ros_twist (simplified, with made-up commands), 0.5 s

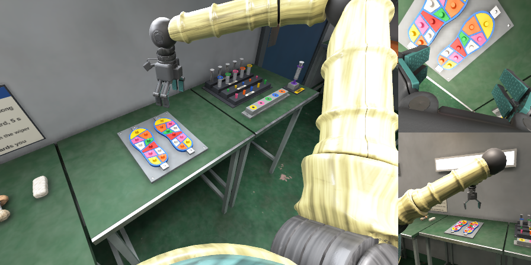R 717 -302 1064, -1 1 -100, 57 -82 -1, 112. Base. Camera 120 -46 1482, 61 -39 -69, -54 -84 0

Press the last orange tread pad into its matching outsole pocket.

finished: true
